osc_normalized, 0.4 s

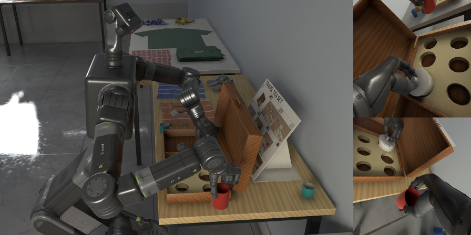R 363 -411 142, 0 0 -100, 64 77 0, 48, tips 16 14 124, 25 76 125, 6 78 125, -10 43 56, -22 42 51. L 360 -84 84, 0 0 -100, -64 77 0, 9, tips 14 -33 124, 23 -57 125, 6 -57 125, -10 -43 56, -22 -42 51. Base. Camera 169 -1334 870, 6 89 -45, 100 -7 -1

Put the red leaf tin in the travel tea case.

[0.000, 0.000, 0.000, 0.000, 0.000, 0.000, 0.30, 0.000, 0.000, 0.000, 0.000, 0.000, 0.000, 0.000, 0.000, 0.000, 0.000, 0.000, 0.000, 0.000, 0.000, 0.000, -0.002, -0.001, -0.024, 0.000, 0.000, 0.000, 1.00, 0.000, 0.000, 0.000, 0.000, 0.000, 0.000, 0.000, 0.000, 0.000, 0.000, 0.000, 0.000, 0.000, 0.000, 0.000, 0.000, 0.000, 0.000]
